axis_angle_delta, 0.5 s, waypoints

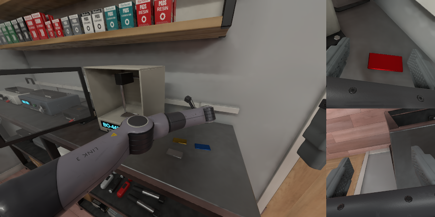R 320 -158 228, 0 0 -100, 0 100 0, 94. L 698 158 37, 58 63 -51, 73 -68 -1, 94. Camera 144 36 342, 84 35 -40, 39 -92 0

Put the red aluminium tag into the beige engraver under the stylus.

right position: 0.0 0.0 0.0
left position: 0.2 -0.7 -1.3; rotation: -0.86 -0.33 -0.38 0.6
